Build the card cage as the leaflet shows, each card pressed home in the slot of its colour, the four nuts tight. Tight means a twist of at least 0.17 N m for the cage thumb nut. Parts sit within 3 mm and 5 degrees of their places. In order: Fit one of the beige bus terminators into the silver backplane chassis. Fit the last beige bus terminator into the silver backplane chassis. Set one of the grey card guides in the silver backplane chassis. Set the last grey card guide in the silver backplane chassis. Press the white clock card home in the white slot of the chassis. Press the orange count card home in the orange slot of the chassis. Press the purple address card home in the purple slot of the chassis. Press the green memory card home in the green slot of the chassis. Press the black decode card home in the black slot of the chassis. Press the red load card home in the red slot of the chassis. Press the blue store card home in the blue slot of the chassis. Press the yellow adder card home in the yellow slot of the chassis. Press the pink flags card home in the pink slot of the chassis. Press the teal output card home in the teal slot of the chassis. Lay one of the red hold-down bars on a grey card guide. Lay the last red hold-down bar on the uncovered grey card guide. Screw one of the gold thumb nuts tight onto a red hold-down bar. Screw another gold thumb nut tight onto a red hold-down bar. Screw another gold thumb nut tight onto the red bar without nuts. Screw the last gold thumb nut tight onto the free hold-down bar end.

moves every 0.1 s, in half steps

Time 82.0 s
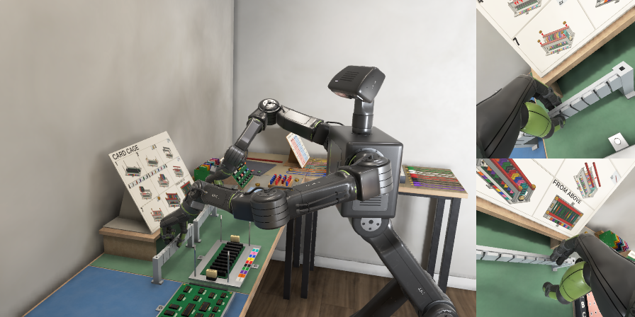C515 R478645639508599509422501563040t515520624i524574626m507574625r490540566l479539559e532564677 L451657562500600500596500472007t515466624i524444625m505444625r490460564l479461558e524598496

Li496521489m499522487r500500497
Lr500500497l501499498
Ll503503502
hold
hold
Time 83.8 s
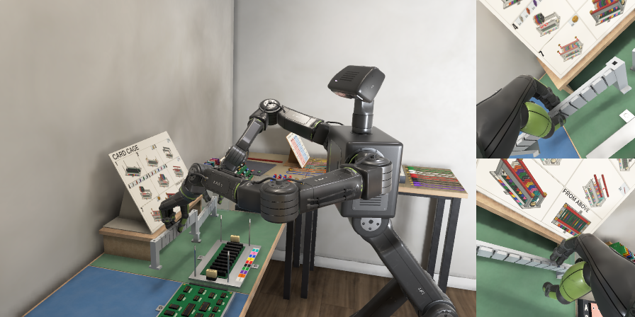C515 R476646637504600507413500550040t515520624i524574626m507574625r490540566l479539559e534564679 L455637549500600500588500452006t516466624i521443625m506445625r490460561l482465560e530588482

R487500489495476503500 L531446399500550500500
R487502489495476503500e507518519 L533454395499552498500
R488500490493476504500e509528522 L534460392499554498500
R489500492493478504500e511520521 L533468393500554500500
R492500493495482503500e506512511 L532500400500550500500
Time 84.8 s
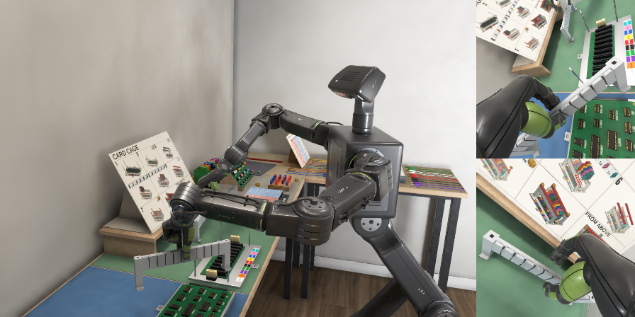C515 R470647632499600500402499519040t515520624i524574626m507574625r490540566l479539559e537570686 L467637507500600500534501406006t516466624i521443625m506445625r490460561l482465560e545592465

R503498501500500500500
hold
hold
hold
R497502504t500504501i500494500m500495500
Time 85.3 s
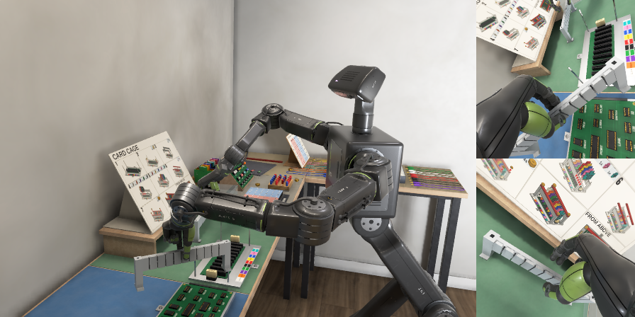C515 R470647632499600500402500519039t515520624i524574626m507574625r490540566l479539559e537570686 L467637507500600500534500406006t516466624i521443625m506445625r490460561l482465560e545592465

R494510505
R497522506t500504500i500494500m500494500
R497532504499500498500t500505500i500494500m500494500
R499532503t500506500i500494500m500494500
R501526502i500494500m500494500
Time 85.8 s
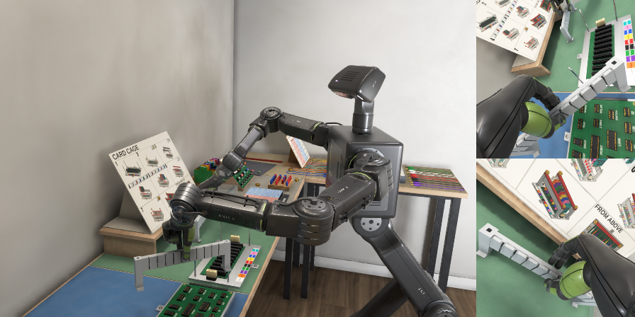C515 R468654633501600500402501519022t515527625i524564626m507564626r490540566l479539559e535573685 L467637507500600500534500406006t516466624i521443625m506445625r490460561l482465560e545592465

R503514501t500505500i500494500m500494500
Rt500505500i500494500m500494500
Rt500505500i500494500m500494500
Rt500505500i500494500m500494500
R503498501t500502499i500498499m499499499
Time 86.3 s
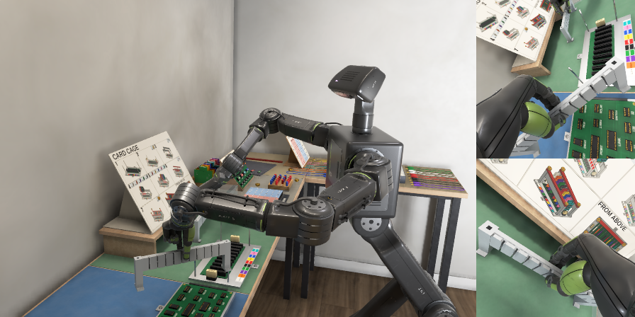C515 R468656633500600500402500519010t515532625i524557626m507557626r490540566l479539559e535574684 L467637507500600500534500406006t516466624i521443625m506445625r490460561l482465560e545592465

Rt502518493i498491496m499492495r500500499l500501499
Rt504534484i497484492m498485491r500500497l500500498
Rt506544475i495478489m498479488l500500497
Rt506542476r500500497l501500497
Rr500500497
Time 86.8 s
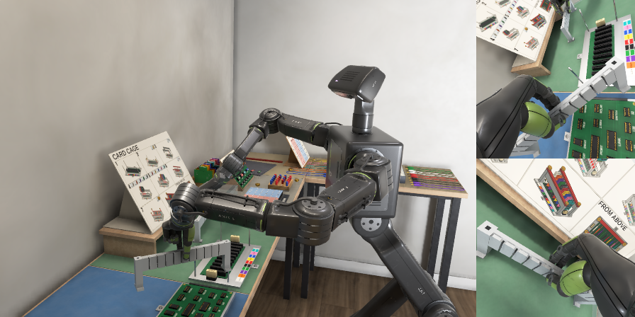C515 R469656633500600500402501519006t515535624i525556625m507556625r490540563l479539556e535574684 L467637507500600500534500406006t516466624i521443625m506445625r490460561l482465560e545592465

Rr500500497l501501498
Rr500500497l500500498
hold
Rr500501497l500500498
hold
R501496502
